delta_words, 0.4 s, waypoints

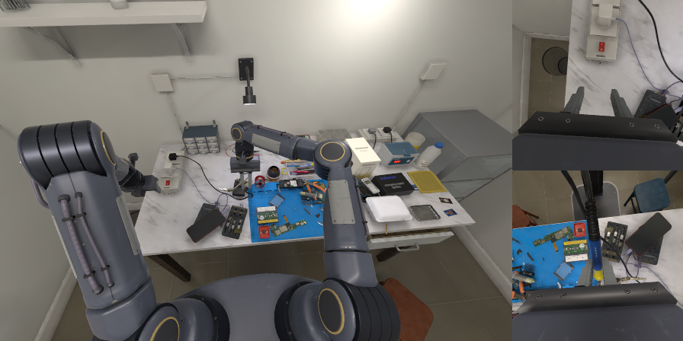R -38 638 453, 3 92 -40, -100 0 -7, 16. L -429 659 444, -7 94 33, 99 4 11, 50. Base. Head -6 50. Camera 827, 0 77 64, 100 0 0

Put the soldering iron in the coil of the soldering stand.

R left 1 down 6 away 5 ccw 1 close 16 L right 0 B500500500 E499499
